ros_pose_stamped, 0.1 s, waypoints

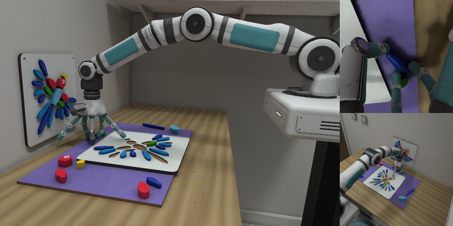R 779 -40 26, 0 0 -100, 41 -91 0, 47, tips 0 -31 146, 112 -37 129, 18 25 147, -19 26 146, -112 -37 130. Base. Camera 335 817 350, 17 -96 -23, -98 -18 5
pose: {position: {x: 0.7789, y: -0.0401, z: 0.0264}, orientation: {x: -0.977, y: -0.212, z: 0.001, w: 0.002}}
gripper: {position: 0.0469}
thumb: {thumb_x: 0.0000, thumb_y: -0.0314, thumb_z: 0.1465}
index: {index_x: 0.1124, index_y: -0.0369, index_z: 0.1291}
middle: {middle_x: 0.0183, middle_y: 0.0253, middle_z: 0.1466}
ring: {ring_x: -0.0187, ring_y: 0.0257, ring_z: 0.1461}
little: {little_x: -0.1118, little_y: -0.0366, little_z: 0.1301}
base: {forward: 0.0000, left: 0.0000, turn_left: 0.000}

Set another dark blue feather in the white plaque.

pose: {position: {x: 0.7788, y: -0.0401, z: 0.0269}, orientation: {x: -0.976, y: -0.216, z: 0.000, w: 0.002}}
gripper: {position: 0.0434}
thumb: {thumb_x: 0.0000, thumb_y: -0.0279, thumb_z: 0.1465}
index: {index_x: 0.1121, index_y: -0.0368, index_z: 0.1293}
middle: {middle_x: 0.0163, middle_y: 0.0227, middle_z: 0.1466}
ring: {ring_x: -0.0177, ring_y: 0.0243, ring_z: 0.1461}
little: {little_x: -0.1127, little_y: -0.0368, little_z: 0.1300}
base: {forward: 0.0000, left: 0.0002, turn_left: 0.000}
